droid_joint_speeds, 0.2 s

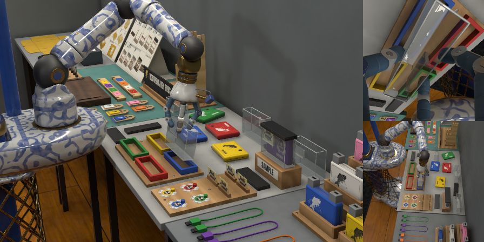R joints -13 54 -72 102 47 74 102, 399 -248 144, -17 6 -98, -98 -8 17, 45, tips 0 -34 146, 25 15 145, -25 14 146. Torso joints 547. Base. Camera -216 -1772 780, 35 87 -35, 92 -39 -4

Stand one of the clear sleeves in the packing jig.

[0.01, 0.08, -0.04, 0.00, 0.04, 0.03, 0.29, 0.79, 0.000, 0.000, 0.000, 0.000, 0.000, 0.000, 0.000, 0.000, 0.000, 0.000, 0.000, 0.000, 0.00]
